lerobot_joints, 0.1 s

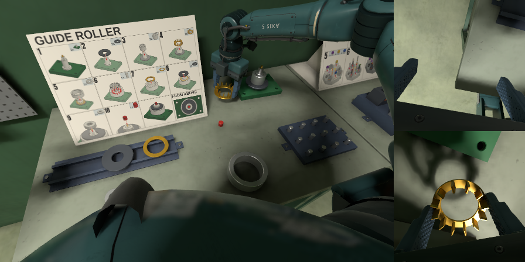R joints 98 37 -116 71 -77 72 -88, 565 -269 53, 0 0 -100, -87 -49 0, 71. L joints 104 91 -96 133 -85 96 -138, 299 353 145, 0 0 -100, 0 -100 0, 110. Torso joints 394. Base. Head -17 52. Camera 101 -22 466, 59 -18 -78, -29 -96 0
{"right_j1.pos": 98.1, "right_j2.pos": 36.6, "right_j3.pos": -116.0, "right_j4.pos": 71.1, "right_j5.pos": -76.6, "right_j6.pos": 72.5, "right_j7.pos": -88.3, "right_grip.pos": 64, "left_j1.pos": 104.3, "left_j2.pos": 90.7, "left_j3.pos": -96.5, "left_j4.pos": 132.9, "left_j5.pos": -84.7, "left_j6.pos": 95.9, "left_j7.pos": -137.6, "left_grip.pos": 100, "t1.pos": 394.3, "forward.pos": 0.0, "left.pos": 0.0, "turn_left.pos": 0.0, "pan.pos": -17.1, "tilt.pos": 51.6}

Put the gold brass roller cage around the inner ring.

{"right_j1.pos": 101.5, "right_j2.pos": 39.4, "right_j3.pos": -114.4, "right_j4.pos": 68.9, "right_j5.pos": -75.5, "right_j6.pos": 77.7, "right_j7.pos": -96.8, "right_grip.pos": 60, "left_j1.pos": 104.3, "left_j2.pos": 90.7, "left_j3.pos": -96.5, "left_j4.pos": 132.9, "left_j5.pos": -84.7, "left_j6.pos": 95.9, "left_j7.pos": -137.5, "left_grip.pos": 100, "t1.pos": 394.3, "forward.pos": -0.1, "left.pos": 0.1, "turn_left.pos": 0.0, "pan.pos": -17.1, "tilt.pos": 51.6}
